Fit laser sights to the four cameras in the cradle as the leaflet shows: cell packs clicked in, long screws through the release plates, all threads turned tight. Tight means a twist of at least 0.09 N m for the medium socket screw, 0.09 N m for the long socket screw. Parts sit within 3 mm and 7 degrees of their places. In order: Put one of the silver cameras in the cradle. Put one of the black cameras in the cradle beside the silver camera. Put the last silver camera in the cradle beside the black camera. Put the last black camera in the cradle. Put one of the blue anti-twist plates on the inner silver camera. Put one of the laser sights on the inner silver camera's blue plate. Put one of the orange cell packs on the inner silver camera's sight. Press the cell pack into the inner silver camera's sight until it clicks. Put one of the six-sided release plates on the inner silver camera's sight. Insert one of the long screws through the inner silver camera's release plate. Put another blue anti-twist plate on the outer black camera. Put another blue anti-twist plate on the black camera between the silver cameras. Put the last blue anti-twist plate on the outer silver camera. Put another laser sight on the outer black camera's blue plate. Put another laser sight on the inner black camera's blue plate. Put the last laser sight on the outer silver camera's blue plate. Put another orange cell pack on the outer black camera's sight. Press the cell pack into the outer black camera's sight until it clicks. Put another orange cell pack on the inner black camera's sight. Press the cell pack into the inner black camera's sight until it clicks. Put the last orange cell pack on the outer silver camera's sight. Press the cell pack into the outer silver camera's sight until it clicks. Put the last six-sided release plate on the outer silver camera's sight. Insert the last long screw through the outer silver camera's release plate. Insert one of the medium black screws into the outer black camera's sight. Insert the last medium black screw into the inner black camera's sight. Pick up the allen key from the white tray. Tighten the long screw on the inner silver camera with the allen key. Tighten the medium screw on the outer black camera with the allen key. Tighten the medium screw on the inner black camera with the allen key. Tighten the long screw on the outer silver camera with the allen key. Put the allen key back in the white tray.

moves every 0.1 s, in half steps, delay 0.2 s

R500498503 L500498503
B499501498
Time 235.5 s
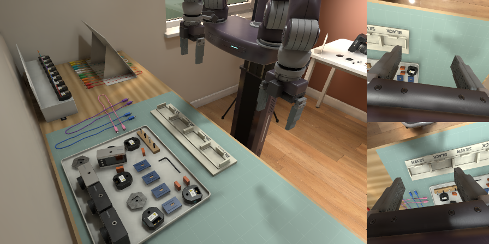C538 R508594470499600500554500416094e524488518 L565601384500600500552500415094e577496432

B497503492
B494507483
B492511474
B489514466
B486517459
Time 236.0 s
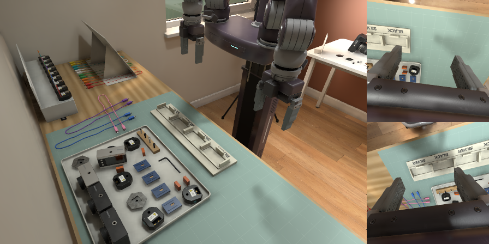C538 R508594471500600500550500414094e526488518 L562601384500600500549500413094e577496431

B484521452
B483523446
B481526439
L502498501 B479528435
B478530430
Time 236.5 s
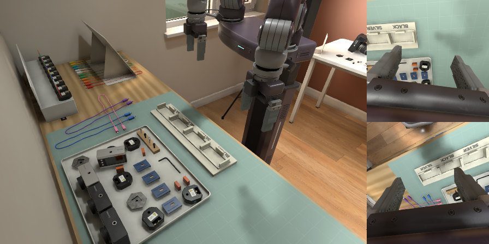C538 R513594479500600500534500406094e538488522 L549601383500600500533500405094e573496427

B477531426
B476533424
B475535420
B476534421
B475534420
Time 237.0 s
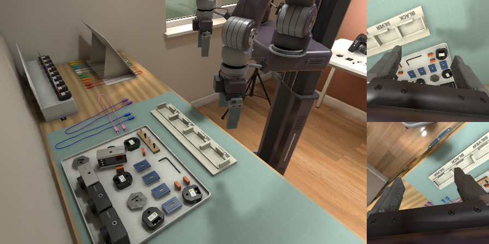C538 R522594489500600500506500400094e557488523 L530601387500600500505500400094e565496423

B475534421
B476534421
B477533424
B477531428
B478529432
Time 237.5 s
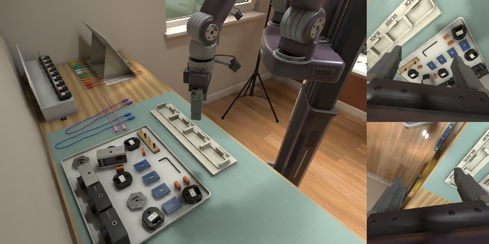C538 R534594497500600500476500403094e578488519 L511601397500600500474500403094e555496421

B480526438
B482524443
B484522449
B486518457
B488515464
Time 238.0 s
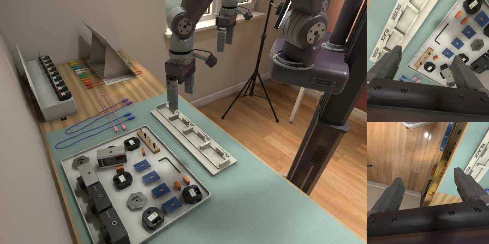C538 R545594500500600500453500412094e594488510 L498601409500600500451500413094e547496421

B491512471
B493509479
B496505488
B498502494
B499506488
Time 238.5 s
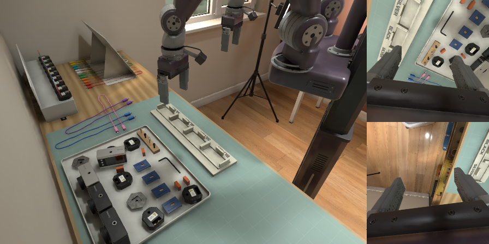C538 R550594500500600501443500418094e601488504 L493601415501600500442500419094e542496422

B498516473
B496525457
B495532444
B495535438
B496537436
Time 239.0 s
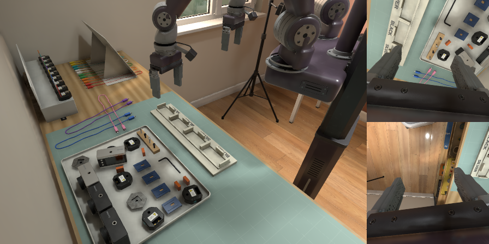C538 R552594502500600500435500424094e602488500 L486601423500600500434500425094e536496424

B496534441
B496529449
B497521462
B498512478
hold
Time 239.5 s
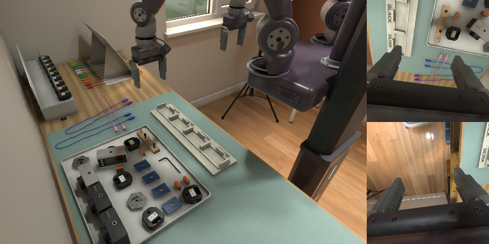C538 R552594501500600501420501440094e602488489 L471602439501600500419501442094e521496429

hold
hold
hold
hold
hold
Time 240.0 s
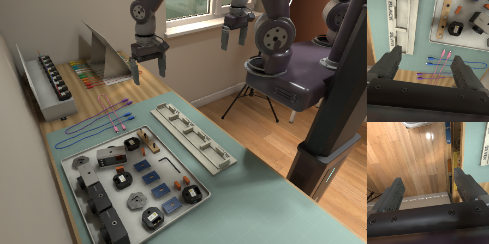C538 R554594502500600500418500442094e602488488 L471601441500600500417500444094e519495431

hold
hold
hold
R503506500e499510498 L503506500e497510500
R502522499e499524498 L502522499e497524500
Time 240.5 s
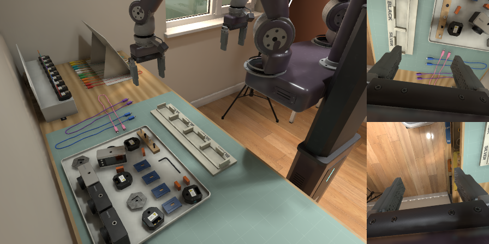C538 R553594501500600501418500442094e602488488 L470601441500600500417500444094e519496431

R502538499e497538500 L502536499e499538498
R502548499e496544501 L502546499e497546500
R503548500e496546501 L503548500e496546501
R504542499e498542501 L503542500e497544500
R504538499e500540500 L504536499e500540500
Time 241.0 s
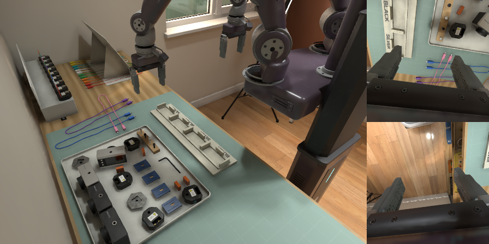C538 R553604501500600500418500442094e601495488 L470611441501600500417500444094e518503431

R503536500e500540500 L504534499e502538499
R503526500e506536498 L503526500e504536499
R503512500e506520498 L503512500e504520499
hold
hold
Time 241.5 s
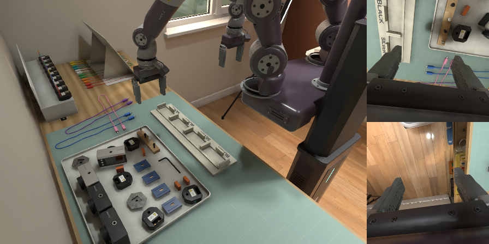C538 R553614501500600501418500442094e601506488 L470621441500600500417500444094e518514431

hold
L502498499
E501500
E515500
E543499
E577498
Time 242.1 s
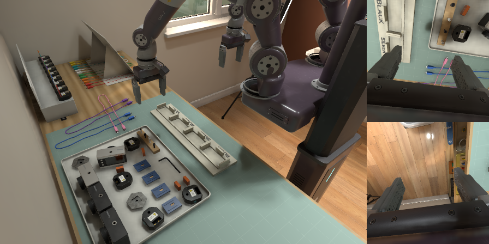C538 R553614501500600501418500442094e602507488 L470621441501600500417500444094e518515431

E606497
E623497
E624497
E609498
E579499
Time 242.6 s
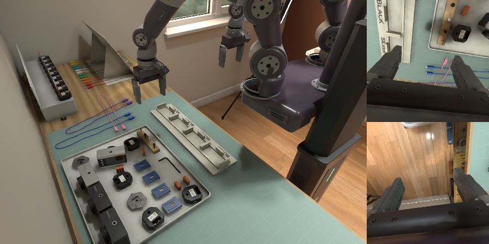C538 R553614501500600501418500442094e602507488 L470621441500600500417500444094e519515431

hold
hold
R502498498
hold
hold
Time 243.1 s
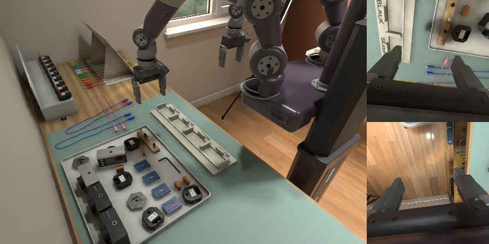C538 R553614501500600501418500442094e602507488 L470621441500600500417500444094e519515431

hold
hold
L501482496500496500500
L495470489500492500500
L485484478500482500500
L473504464500470500475
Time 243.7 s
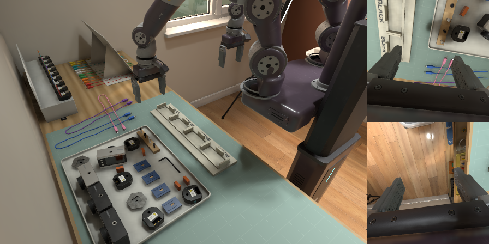C538 R553614501500600500418500442094e602507487 L470618440501600500419500442094e519514430

L457522446500454502500
L443532432500442502500
L438538423500436502500
L436538419500432502500
L436538417500430502500
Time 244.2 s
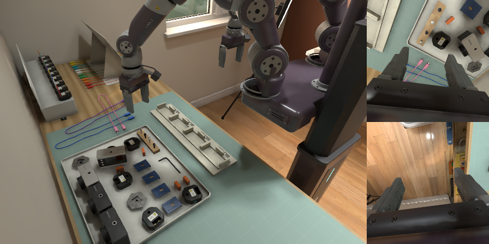C538 R553614501500600500418500442094e602507487 L458623426501600500448501415069e512519424

L438538419498434502500
L443536428498440502500
L452532439500448502500
L462532453499460504500
L474532466497470504500
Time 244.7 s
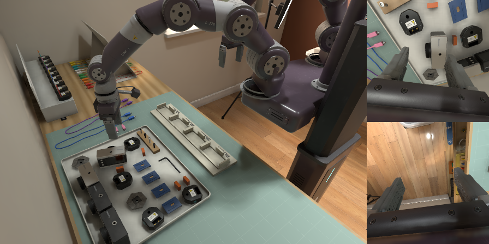C538 R553614501500600500418500442094e602507488 L440634406501600501507500400069e498536413

L487530480498484502500
L495528493500494502500
L500516498
hold
hold
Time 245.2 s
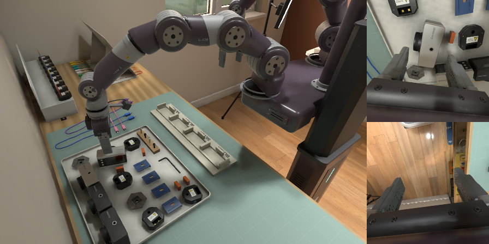C538 R553614501500600500418500442094e602507488 L435642399500600500526500403069e493548408

hold
hold
L504496501
hold
L504496501
hold
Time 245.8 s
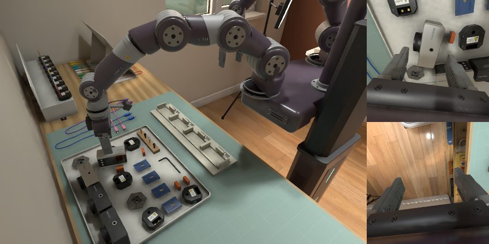C538 R553614501500600501418500442094e602507488 L435642399500600500526500403069e493548408

hold
L504516503
L505536507
L505542507
L503540504
L504534503
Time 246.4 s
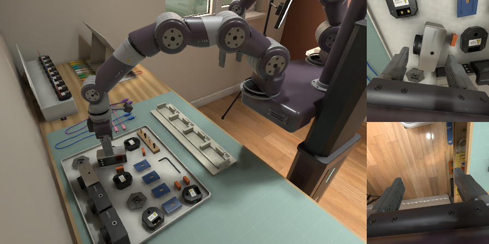C538 R553614501500600501418500442094e602507488 L435646400500600500526500403069e492550409

L502528500
L502516498
L502502498500500500460
L504496501500500500460
L504496501500500500460
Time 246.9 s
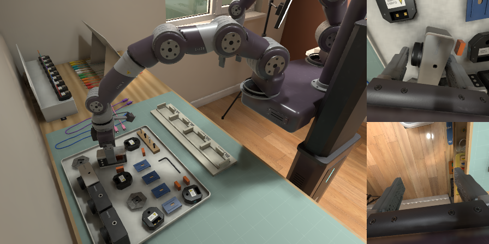C538 R553614501500600501418500442094e602507488 L435656400500600500526500403069e491557409

L502498500500500500490
L502498500500500500490
L502498500500500500490
L502494498
L502474498
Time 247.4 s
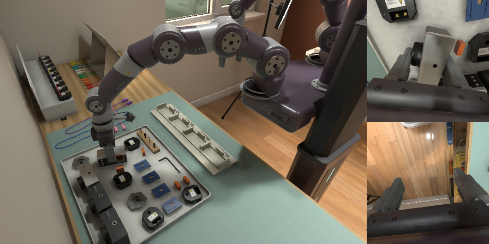C538 R553614501500600501418500442094e602507488 L435655401500600500526500403057e490557409

L504452501
L518440504500490500500
L533438510500478500500
L552454517500464500500
L574476522500450500500
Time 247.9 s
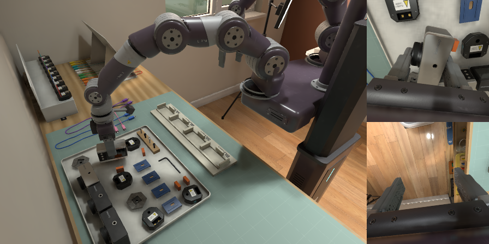C538 R553614501500600501418500442094e602507488 L437646401500600500531500405057e492550409

L593486529500436500500
L608486535500424498500
L618486538502418498500
L618488538502418498500
L618488536500418498500
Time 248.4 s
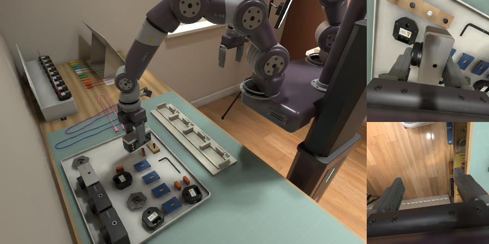C538 R553614501500600501418500442094e602507488 L461641409499600499579500438057e504531413

L616488538500418498500
L618488538502418498500
L616490538502420498500
L601490532500428498500
L587492528500438498500
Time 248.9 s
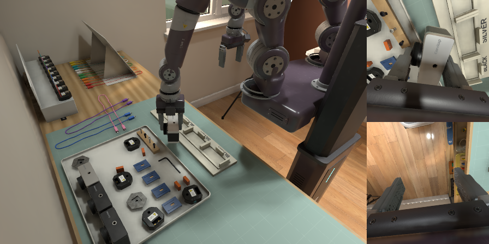C538 R553614501500600501418500442094e602507488 L492639419499600500599501511057e519518419

L568504521500454498500
L552516515500464500500
L531524510500478500500
L514526504
L506516501
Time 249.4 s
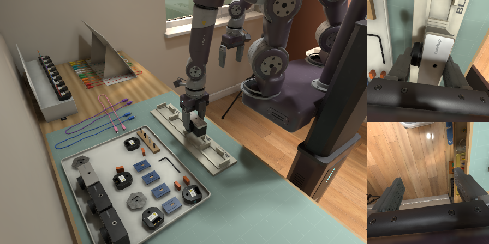C538 R553614501500600501418500442094e601507487 L511641425500600500583500556057e528515423

hold
hold
hold
L504500499
L506504497500498500500e499506496
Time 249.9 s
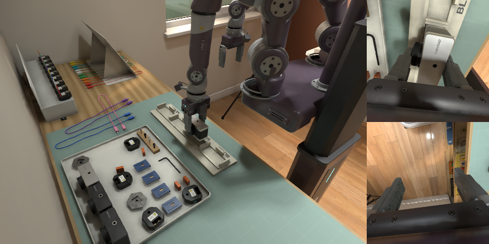C538 R553614501500600501418500442094e602507487 L512644425500600500582500557057e525518424

Re500500500 L504508497e503512496
L502512498e500514498
Re500500500 L504514501e498516500
Re500498500 L504514501e498518500
Re498496500 L502518500e498520498
